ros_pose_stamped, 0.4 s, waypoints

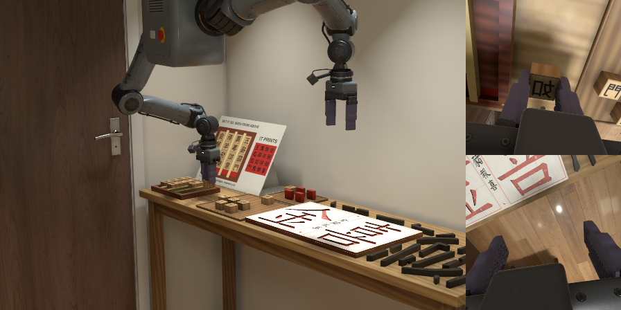R 325 -398 382, 0 0 -100, 0 -100 0, 94. L 215 353 76, 0 -1 -100, 24 -97 1, 33. Base. Camera -797 -2146 692, 40 90 -19, 91 -41 -2
right_pose: {position: {x: 0.3247, y: -0.3984, z: 0.3816}, orientation: {x: -1.000, y: 0.000, z: 0.000, w: 0.001}}
right_gripper: {position: 0.0940}
left_pose: {position: {x: 0.2153, y: 0.3534, z: 0.0765}, orientation: {x: 0.992, y: 0.122, z: 0.000, w: 0.004}}
left_gripper: {position: 0.0329}
base: {forward: 0.0000, left: 0.0000, turn_left: 0.000}

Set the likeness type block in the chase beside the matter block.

right_pose: {position: {x: 0.3247, y: -0.3986, z: 0.3812}, orientation: {x: -1.000, y: 0.000, z: 0.000, w: 0.000}}
left_pose: {position: {x: 0.1771, y: 0.4446, z: 0.0746}, orientation: {x: 0.992, y: 0.123, z: 0.001, w: -0.001}}
left_gripper: {position: 0.0000}
base: {forward: 0.0001, left: 0.0000, turn_left: -0.001}
